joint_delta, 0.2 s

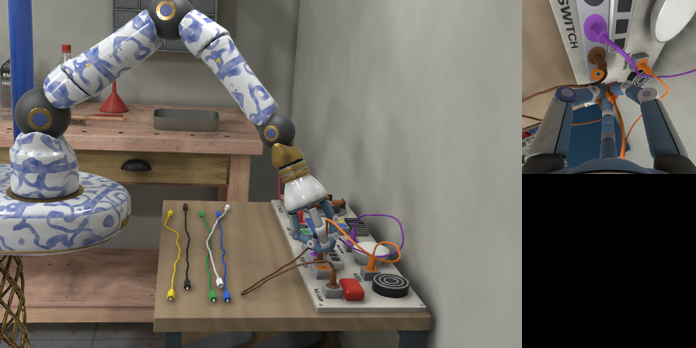R joints -18 45 -25 96 19 14 4, 673 -47 79, 47 -19 -86, 83 -24 50, 7, tips 0 -12 144, 10 5 144, -10 3 145. Torso joints 529. Base. Camera 665 -1264 562, -10 96 -27, 99 13 6

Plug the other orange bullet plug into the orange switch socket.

R511507513503504485495501t500516491i476488483m524489482 B500500500
